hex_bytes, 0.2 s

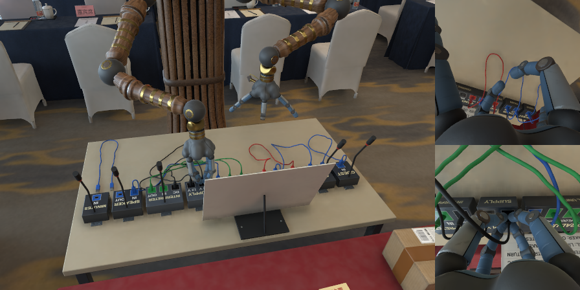R -61 896 977, 8 97 -24, 82 -20 -54, 6, tips 0 -12 178, 14 1 178, 0 13 177, -11 0 177. L 211 803 1306, 0 100 0, 16 0 99, 23, tips 0 21 163, 146 0 157, 0 -22 163, -146 0 157. Base. Camera 965, 0 60 80, 100 0 0

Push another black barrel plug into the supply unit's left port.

800800800800800800EF48006A38B39B57FE90E8019B390D63F7FE90E800800800800800800E14800800800800800800800800800800800800800800800
